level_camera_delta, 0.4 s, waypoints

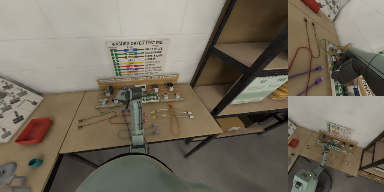R -150 589 494, 7 96 28, -87 -8 49, 0, tips 19 43 148, 21 72 150, 9 54 76, -13 52 67. Base. Head -17 46. Camera 1516, 0 72 70, 100 0 0

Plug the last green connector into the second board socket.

R507507503480564517499t503523491i504475490m500500501r500500500 B500500500
